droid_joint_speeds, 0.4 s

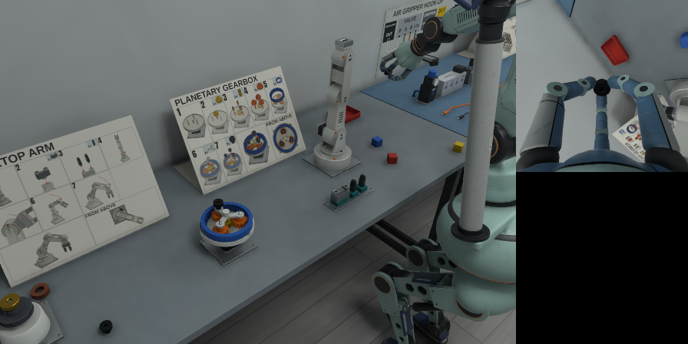R joints 12 -23 135 11 14 -129, 399 -78 1028, 68 -13 -73, -19 92 -33, 20, tips 0 -18 146, 16 9 146, -16 8 147. Torso joints 147. Base. Camera -427 1113 1586, 65 -49 -58, -61 -79 -1

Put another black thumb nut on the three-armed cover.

[-0.49, -0.34, -0.08, -0.48, 1.15, -0.23, 0.96, 0.000, 0.000, 0.000, 0.000, 0.000, 0.000, 0.000, 0.000, 0.000, 0.000, 0.000, 0.000, 0.000]
